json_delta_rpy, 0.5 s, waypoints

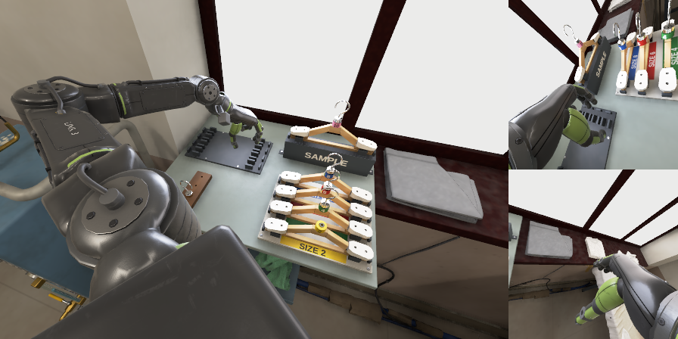R 578 -113 400, 0 0 -100, 100 0 0, 96, tips 15 -12 123, 21 106 124, 4 106 125, -13 107 122, -28 104 102. L 371 531 166, 0 1 -100, -98 21 0, 54, tips 15 -12 124, 24 -82 126, 6 -81 125, -10 -40 66, -22 -39 59. Base. Head 54 48. Camera 68 67 645, 39 54 -74, 81 -59 0

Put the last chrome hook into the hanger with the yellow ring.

{"right": {"position": {"x": 0.4, "y": 0.0, "z": -1.2}, "rotation": {"roll": 0.0, "pitch": 0.1, "yaw": 0.0}}, "left": {"position": {"x": -63.1, "y": 27.2, "z": -20.3}, "rotation": {"roll": -0.3, "pitch": 0.0, "yaw": 45.0}, "thumb": {"thumb_x": 0.0, "thumb_y": -0.1, "thumb_z": 0.0}, "index": {"index_x": 0.0, "index_y": -0.1, "index_z": 0.0}, "ring": {"ring_x": 0.0, "ring_y": 0.1, "ring_z": 0.0}, "little": {"little_x": 0.1, "little_y": 0.0, "little_z": 0.1}}}
